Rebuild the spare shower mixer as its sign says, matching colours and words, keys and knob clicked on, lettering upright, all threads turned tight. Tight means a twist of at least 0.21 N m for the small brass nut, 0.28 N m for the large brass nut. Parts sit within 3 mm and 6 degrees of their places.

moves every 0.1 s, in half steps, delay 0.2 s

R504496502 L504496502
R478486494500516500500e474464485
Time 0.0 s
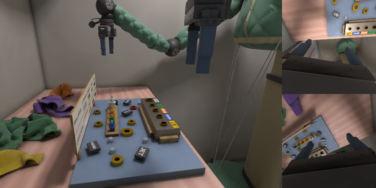C518 R458514460500600500513500599110e554506529 L527511332500600500512500599110e642462277

R440468481500540500500e451428464
R416454472500554500500e444408432
R410450466500560500500e442392426
R416454467499556502500e447386435
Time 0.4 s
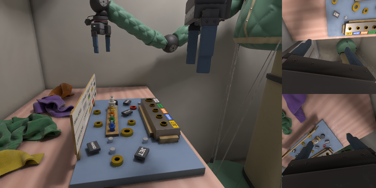C518 R446509456501600500537499593110e546495523 L527511332500600500512500599110e642462277

R423456475499552502500
R451468486499536502500
R483482494
hold
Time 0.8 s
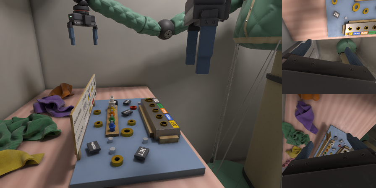C518 R430501450501600500568499573110e538476512 L527511332500600500512500599110e642462278

R504496502499500502500
hold
R500500496496498505500
R494502489489496508500
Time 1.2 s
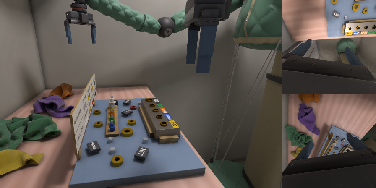C518 R430501450500600500568500573110e538476512 L527511332500600500512500599110e642462277

R492506483479490512500
R494508475468484516500
R498510475459480521500
R503506475455476525500
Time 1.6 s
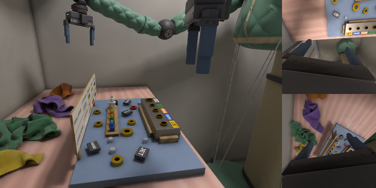C518 R428503445491598481560520577110e540482514 L527511332500600500512500599110e642462278

R507504481455476530500
R512498484456478532500
R519496489458482538500
R522492495460486543500
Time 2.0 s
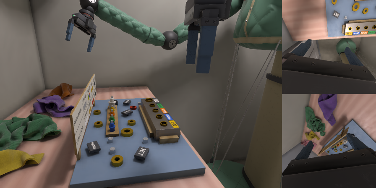C518 R429504441479585452541552575110e549499520 L527511332500600500512500599110e642462277

R530490503463490547500e568586521
R535488510468496549500e572584521
R541486517474500552500
R546486524479504554500
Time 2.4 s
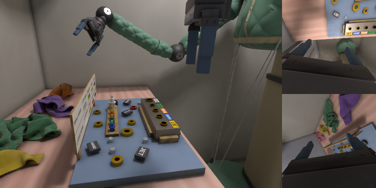C518 R435503442456555429509582557110e565520526 L528511332500600500512500599110e642462278

R555484528487510556500
R562486533493516557500
R566484538500518555500
R573488543508520554500
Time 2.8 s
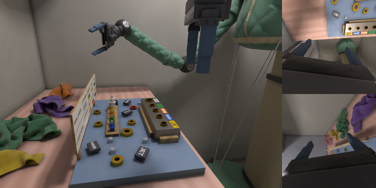C518 R447500448433526431479583551110e587538530 L528511332500600500512500599110e642462277

R575488548518522551500
R579492553526522548500
R579494557533522542500
R578498559539522534500
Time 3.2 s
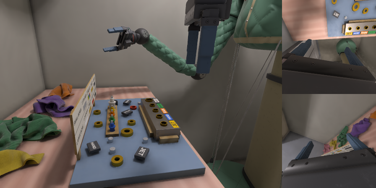C518 R461498457418509443462566565110e609550535 L528511332500600500512500599110e641462277

R580500564546524528500
R577502567547524522500
R579506572550524515500e580520498
R580508579551526509500e578516499
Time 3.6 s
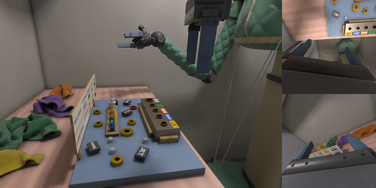C518 R480498473408506463465527590110e629556538 L528511332500600500512500599110e641462277

R585512586551528500500
R591516593548530492500
R598516601544532485500
R602518603538532480500
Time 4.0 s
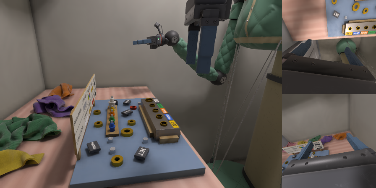C518 R496501488403516483482495598110e648560540 L528511332500600500512500599110e641461277

R599518595531530477500
R593516588524526476500
R575512571517522482500
R556510555511516485500e530498503
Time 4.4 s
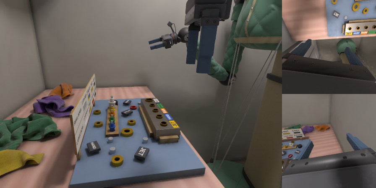C518 R519504510406532511501471596110e665560542 L528511332500600500512500599110e641461277

R535506534507510490500e513500501
R515502516e497500496
R505500504e493502492
Re493502492
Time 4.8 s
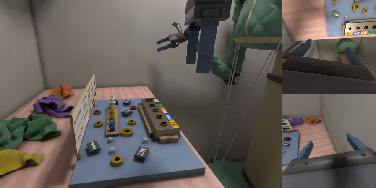C518 R525506516409537518505466594110e670560543 L528511332500600500512500599110e640461277

hold
R504498502
L504496502
hold
R503498504
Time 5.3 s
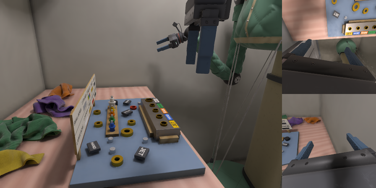C518 R526506516409537518505466594110e670560543 L528511332500600500512500599110e641461277

R505496504
hold
hold
L503496504
L497490516507498503500
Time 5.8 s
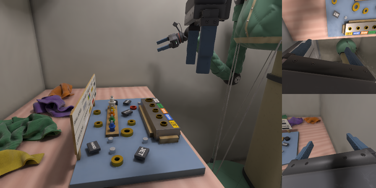C518 R526505516409537518505466594110e671560543 L527511332500600500512500599110e641461277

L487484532518496508500
L477474553529494514500
L469462571539492516500
L458446589548492516500
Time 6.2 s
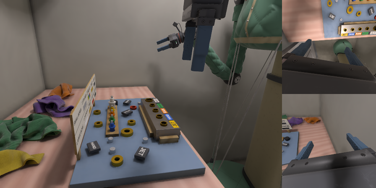C518 R526505516409537518505466594110e671560543 L524507340493598516510485598110e641465279

L452432601553490514500
L452420608554488508500
L453414610555488501500e444524516
L457422601547490493500e438494506
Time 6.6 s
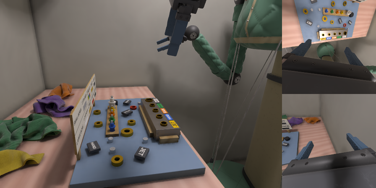C518 R526505516409537518505466594110e671560543 L514495359484587546505454589110e635474282

L465438588540490486500e435490507
L469450580535490481500e435512516
L474470574524490478500e433526524
L475486572516490476500e429512524
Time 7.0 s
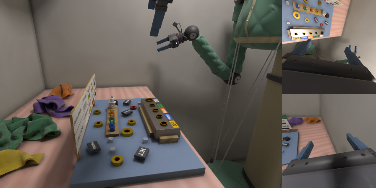C518 R526506516409537518505466594110e671560543 L506482378487571569493430571110e621474284

L475496568511492476500e430514527
L478512565499494478500e426528536
L482536567484496477500
L486552567473496478500
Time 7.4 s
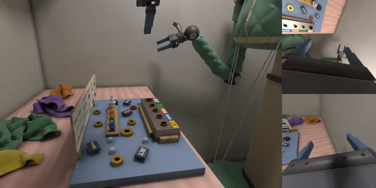C518 R526505516409537518505466594110e671560543 L499483394496569572474430566110e606478290

L499568550458500485500
L510580527448504493500
L522582504445508500500
L533578487445512505500
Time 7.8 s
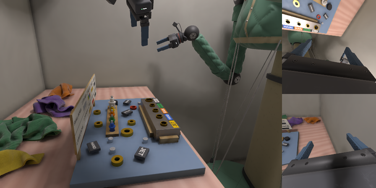C518 R526506516409537518505466594110e671560543 L498498403504586550469453583110e590481298

L539572474447514508500
L539560470454514509500
L532546473463512507500
L525530479473508505500
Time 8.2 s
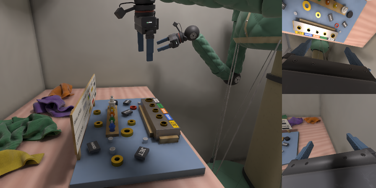C518 R526505516409537518505466594110e671560543 L506515398502599511480490597110e588480299

L516516490485506504500
L508504497493504501500
L504498502
hold
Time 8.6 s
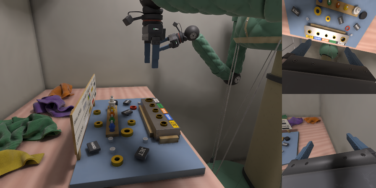C518 R526505516409537518505466594110e671560543 L509519395500600501484499599110e588480299

hold
L502496501
hold
hold
L503496504
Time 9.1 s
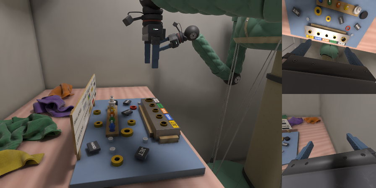C518 R526505516409537518505466594110e671560543 L509519395500600501484499599110e588480299

L505494504
hold
L504494502
hold
hold
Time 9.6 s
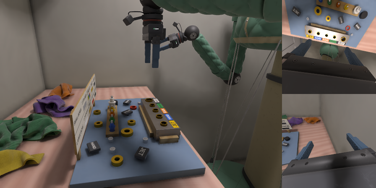C518 R526505516409537518505466594110e671560543 L509518396500600501484499599110e588480299

L494494508
L479494517
L455508530
L435528540
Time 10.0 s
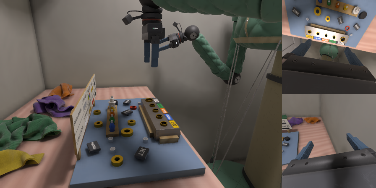C518 R526505516409537518505466594110e671560543 L506518397500600501484499599110e586481301

L422546549
L418556552499500502460
L418562552499498502460
L422566549499500502460
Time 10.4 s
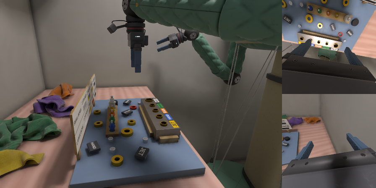C518 R526506516409537518505466594110e671560543 L490527407501600501484499599110e574491314

L425570547499500502460
L432570541499500502460
L449564533499500502464
L467550522
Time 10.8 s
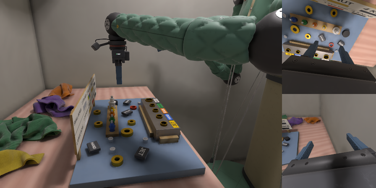C518 R526505516409537518505466594110e671560543 L472545417501600500483500599036e564499330

L487526509
L498508504
hold
L502498501
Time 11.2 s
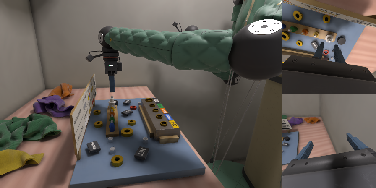C518 R526505516409537518505466594110e671560543 L469550419500600500483500599032e562501335

hold
hold
L499506502
L496520503
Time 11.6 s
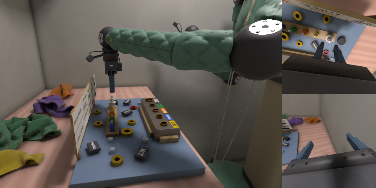C518 R526505516409537518505466594110e671560543 L469550419500600500483500599032e562501335

L498534504
L501544503e499510513
L502542501
L502532501499500502481
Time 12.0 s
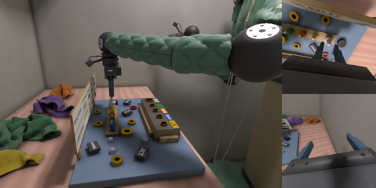C518 R526505516409537518505466594110e671560543 L468559420500600500483500599032e563503336

L504516502
hold
hold
hold
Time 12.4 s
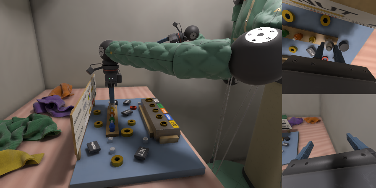C518 R526505516409537518505466594110e671560543 L468563420500600500483500599017e563505337

hold
L502494501500500500495
L502480501
L508464502
L535450505
L569442508
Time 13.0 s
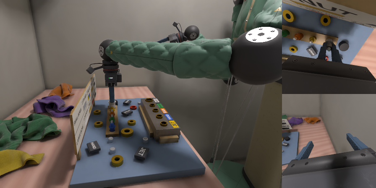C518 R526505516409537518505466594110e671560543 L468560419500600500483500599017e563504336

L600444509
L618450511
L626460513
L622476513e540498461
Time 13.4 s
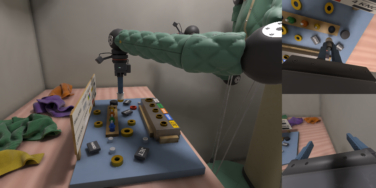C518 R526505516409537518505466594110e671560543 L487548421499600500483500599017e571502327

L602496513
L571512509
L538514504
hold
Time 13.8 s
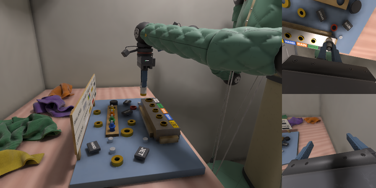C518 R526505516409537518505466594110e671560543 L507546423499600500483500599017e579503320

hold
hold
hold
L502506501
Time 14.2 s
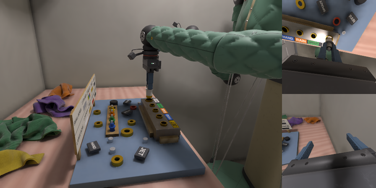C518 R526505516409537518505466594110e671560543 L510548423500600500483500599017e580503319

L502514501
L503522504
L503528504
L502536501
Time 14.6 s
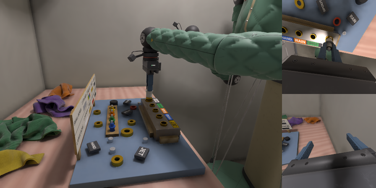C518 R526505516409537518505466594110e671560543 L510552423500600500483500599017e581504320

L502544501
L504546502
L502538501
L502524501
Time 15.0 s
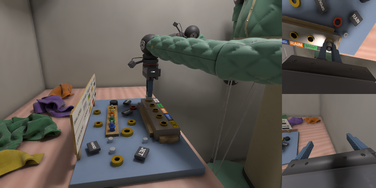C518 R526505516409537518505466594110e671560543 L510559423500600500483500599017e582506321

hold
hold
hold
L504506502
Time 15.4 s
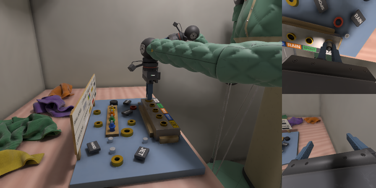C518 R526505516409537518505466594110e671560543 L510560423500600500483500599017e582507321

L504500502500500500512
L504498502
hold
hold
L504492502
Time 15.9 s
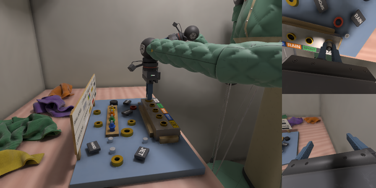C518 R526506516409537518505466594110e670560543 L510560423500600500483500599029e583507321

L504480502
L502462501
L501434503500508500500
L500406504500516500500
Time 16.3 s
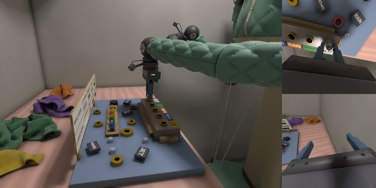C518 R526505516409537518505466594110e671560543 L510558423500600500483500599029e582506320

L497390507500528500500e460458497
L491388514500538500500e450454503
L484412524498536499500
L478446532498532499500
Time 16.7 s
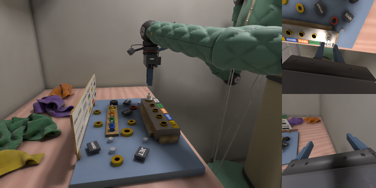C518 R526505516409537518505466594110e671560543 L509538424499600500499500600029e575497319

L472500540500532500500
L471550539500534500500
L474586536500538500500
L480602528500536500500
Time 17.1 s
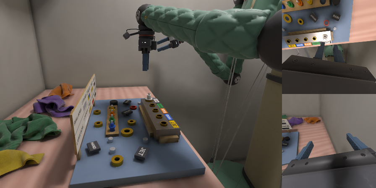C518 R526505516409537518505466594110e671560543 L502534432500600500528500596029e567497326

L488610521500522500500
L493610514499508502500
L498588510501502503500
L500564504
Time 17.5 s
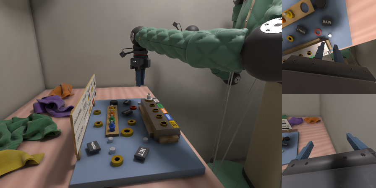C518 R526505516409537518505466594110e671560543 L499557437501600500544500590029e568504332

L502534501
L501510503
L502500501
hold
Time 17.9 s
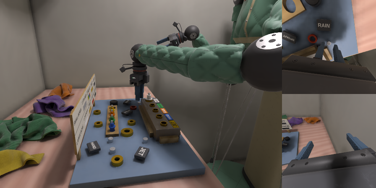C518 R526505516409537518505466594110e671560543 L498567437500600500545500590029e569507333

hold
hold
L502506501
L504516502
L504520502
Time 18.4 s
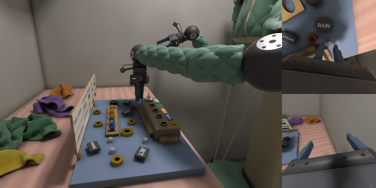C518 R526505516409537518505466594110e671560543 L498567437500600500545500590029e570508333

L504518502500500500483
L504510502
hold
hold
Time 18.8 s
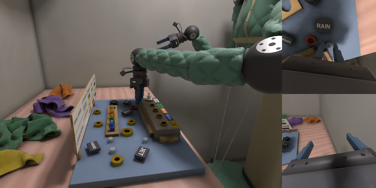C518 R526505516409537518505466594110e671560543 L499572437500600500544500590018e571509334

L502496501
L502482501
L502464501e488486497
L504434497e483474490
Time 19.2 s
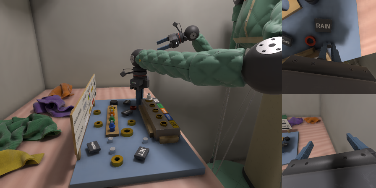C518 R526505516409537518505466594110e671560543 L499570437500600500544500590015e570509333

L509408491500496500500
L515396474500482500500
L522406457498466499500
L533438434498454499500
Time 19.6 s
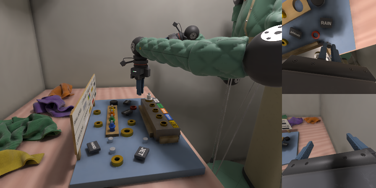C518 R526505516409537518505466594110e671560543 L501551433499600500536500593015e569502328

L544476417500450500500
L543518412500448500500
L542544416500448500500
L531550439500462500500
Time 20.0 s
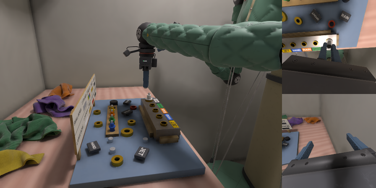C518 R526505516409537518505466594110e671560543 L508547417500600500504500600015e581498315

L520540463500476500500
L510526483
hold
L502500501
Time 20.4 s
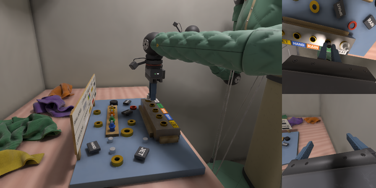C518 R526505516409537518505466594110e671560543 L512557408500600500483500599015e590498309

L504498502500500500500
hold
L502496501
hold
